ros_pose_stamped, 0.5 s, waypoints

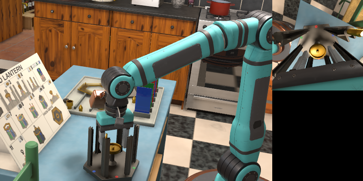R 619 129 97, 0 0 -100, 98 22 0, 67. Camera 789 1118 731, -21 -89 -39, -98 19 8
pose: {position: {x: 0.6185, y: 0.1289, z: 0.0969}, orientation: {x: -0.625, y: -0.780, z: 0.000, w: 0.002}}
gripper: {position: 0.0668}

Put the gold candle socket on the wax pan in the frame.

pose: {position: {x: 0.6212, y: 0.1208, z: 0.1918}, orientation: {x: -0.629, y: -0.778, z: 0.000, w: 0.001}}
gripper: {position: 0.0438}
